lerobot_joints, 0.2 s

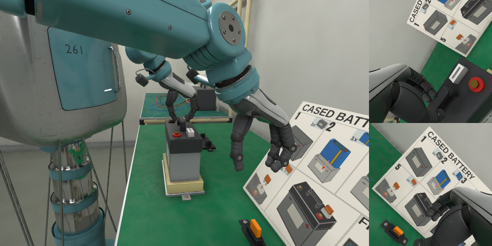R joints 80 29 -91 83 -120 48 -148, 574 -84 186, -1 0 -100, 85 53 -1, 48, tips 15 15 124, 21 78 126, 4 78 125. L joints 98 10 -117 121 67 -105 135, 352 114 202, -14 27 -95, -88 -47 -1, 24, tips 16 -27 124, 21 -66 125, 5 -66 126. Torso joints 385. Base. Camera 561 -426 345, -33 90 -27, 94 35 2
{"right_j1.pos": 79.8, "right_j2.pos": 28.6, "right_j3.pos": -91.2, "right_j4.pos": 82.5, "right_j5.pos": -119.6, "right_j6.pos": 47.7, "right_j7.pos": -148.5, "right_grip.pos": 50, "right_thumb_x.pos": 15.2, "right_thumb_y.pos": 15.4, "right_thumb_z.pos": 124.5, "right_index_x.pos": 21.0, "right_index_y.pos": 77.8, "right_index_z.pos": 125.6, "right_middle_x.pos": 4.2, "right_middle_y.pos": 78.0, "right_middle_z.pos": 125.4, "left_j1.pos": 98.0, "left_j2.pos": 9.9, "left_j3.pos": -117.0, "left_j4.pos": 120.6, "left_j5.pos": 67.4, "left_j6.pos": -104.9, "left_j7.pos": 135.5, "left_grip.pos": 25, "left_thumb_x.pos": 15.8, "left_thumb_y.pos": -27.1, "left_thumb_z.pos": 124.2, "left_index_x.pos": 21.3, "left_index_y.pos": -65.6, "left_index_z.pos": 125.3, "left_middle_x.pos": 4.8, "left_middle_y.pos": -66.3, "left_middle_z.pos": 125.6, "t1.pos": 384.8, "forward.pos": 0.0, "left.pos": 0.0, "turn_left.pos": 0.0}

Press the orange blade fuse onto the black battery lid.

{"right_j1.pos": 75.4, "right_j2.pos": 22.4, "right_j3.pos": -92.5, "right_j4.pos": 73.0, "right_j5.pos": -123.3, "right_j6.pos": 42.9, "right_j7.pos": -147.9, "right_grip.pos": 32, "right_thumb_x.pos": 15.2, "right_thumb_y.pos": 24.4, "right_thumb_z.pos": 124.5, "right_index_x.pos": 21.0, "right_index_y.pos": 69.4, "right_index_z.pos": 125.6, "right_middle_x.pos": 4.2, "right_middle_y.pos": 67.0, "right_middle_z.pos": 125.4, "left_j1.pos": 100.1, "left_j2.pos": 11.0, "left_j3.pos": -114.8, "left_j4.pos": 122.1, "left_j5.pos": 69.7, "left_j6.pos": -106.1, "left_j7.pos": 134.7, "left_grip.pos": 42, "left_thumb_x.pos": 14.8, "left_thumb_y.pos": -17.1, "left_thumb_z.pos": 124.2, "left_index_x.pos": 21.3, "left_index_y.pos": -76.6, "left_index_z.pos": 125.3, "left_middle_x.pos": 3.8, "left_middle_y.pos": -76.4, "left_middle_z.pos": 125.6, "t1.pos": 384.8, "forward.pos": -0.1, "left.pos": -0.2, "turn_left.pos": 0.0}
